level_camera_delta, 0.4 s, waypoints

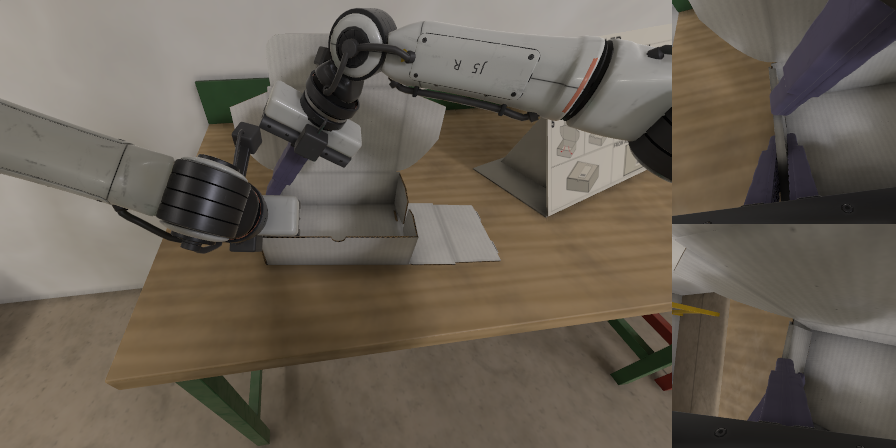R -105 293 379, -52 84 13, 85 52 7, 0. L -114 352 351, -1 76 64, 100 2 0, 10. Base. Head 0 45. Camera 382, 0 70 71, 100 0 0

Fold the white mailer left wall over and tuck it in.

R503528500498501493501 L500505500499500500499 B500500500 E499500
